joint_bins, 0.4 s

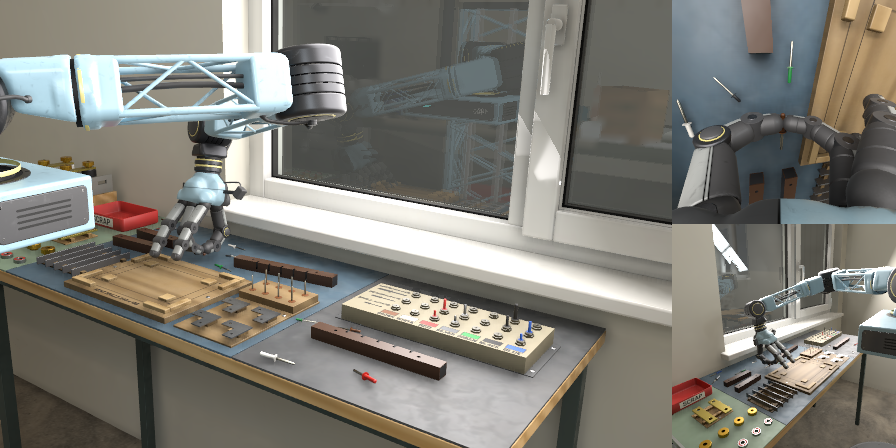R joints 38 87 74 108 -80 85 -115, 604 95 21, -25 -10 -96, -97 -2 25, 0, tips 0 -13 158, 30 108 170, 0 9 160, -30 108 169. Torso joints 510. Camera -449 -945 509, 80 53 -27, 55 -83 2

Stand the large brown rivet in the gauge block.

128 127 128 128 129 128 128 0 128 128 128 128 123 131 128 128 128 128 122 131 129
